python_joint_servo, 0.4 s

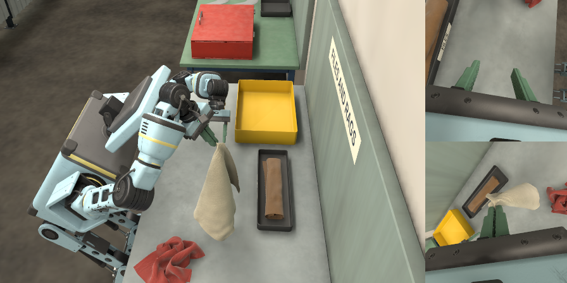R joints 162 26 -66 71 91 -115 82, 536 -182 419, 50 7 -86, -46 -82 -33, 2. L joints 131 45 -70 100 120 -78 -29, 511 110 176, 0 -65 -76, -100 -1 1, 59. Torso joints 295. Base. Camera 655 -1167 1276, -9 75 -65, 99 10 -3
right.servo_j([2.827, 0.449, -1.159, 1.234, 1.586, -2.006, 1.424])
right.gripper.move(0.002)
left.servo_j([2.278, 0.777, -1.221, 1.738, 2.091, -1.370, -0.509])
left.gripper.move(0.059)
torso.move(0.295)
base.move(0.000, 0.000, 0.000)

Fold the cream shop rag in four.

right.servo_j([2.820, 0.467, -1.172, 1.246, 1.629, -1.983, 1.550])
right.gripper.move(0.000)
left.servo_j([2.280, 0.776, -1.220, 1.737, 2.091, -1.371, -0.508])
